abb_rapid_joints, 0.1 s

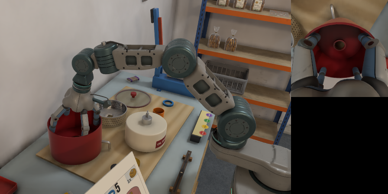R joints 4 -16 41 67 2 61 -45, 750 96 113, 19 3 -98, 55 82 13, 147, tips 0 -85 158, 84 0 159, 0 81 159, -81 0 159. Torso joints 555. Base. Camera 272 756 695, 28 -83 -49, -93 -36 9
MoveAbsJ [3.7,-15.9,41.2,66.6,1.8,60.9,-45.0], vmax, fine, tool0;
g_MoveTo 146.7;
Set_thumb [0.0,-84.8,158.4];
Set_index [83.9,0.0,158.7];
Set_middle [0.0,80.9,159.2];
Set_ring [-80.9,0.0,159.1];
Set_torso [555.3];
Set_base [0.0,0.0,0.0];

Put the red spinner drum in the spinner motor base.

MoveAbsJ [4.1,-15.3,38.0,64.5,0.2,66.1,-47.5], vmax, fine, tool0;
g_MoveTo 160.4;
Set_thumb [0.0,-91.8,155.4];
Set_index [93.4,0.0,155.2];
Set_middle [0.0,96.9,153.7];
Set_ring [-96.4,0.0,154.1];
Set_base [0.1,0.0,0.0];
